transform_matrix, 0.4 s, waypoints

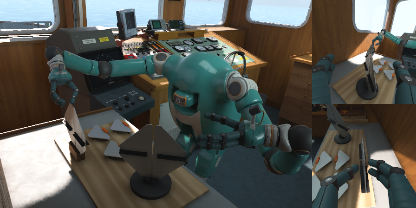R 648 -201 228, 17 75 -64, 98 -18 5, 20, tips 0 -20 145, 12 17 147, -12 17 147. L 497 354 303, 48 -87 -7, -87 -48 1, 126, tips 0 75 145, 12 -74 147, -12 -74 147. Base. Camera 1001 649 625, -65 -64 -41, -72 69 5
right matrix: 0.071 0.983 0.169 0.648 0.635 -0.175 0.752 -0.201 0.769 0.054 -0.637 0.228; gripper: 0.020; thumb: 0.000 -0.020 0.145; index: 0.012 0.017 0.147; middle: -0.012 0.017 0.147
left matrix: 0.046 -0.875 0.482 0.497 -0.054 -0.484 -0.873 0.354 0.997 0.014 -0.070 0.303; gripper: 0.126; thumb: 0.000 0.075 0.145; index: 0.012 -0.074 0.147; middle: -0.012 -0.074 0.147
base: 0.000 0.000 0.000

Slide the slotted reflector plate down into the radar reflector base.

right matrix: 0.071 0.983 0.170 0.654 0.635 -0.176 0.752 -0.175 0.769 0.054 -0.636 0.205; gripper: 0.007; thumb: 0.000 -0.013 0.145; index: 0.012 0.009 0.147; middle: -0.012 0.009 0.147
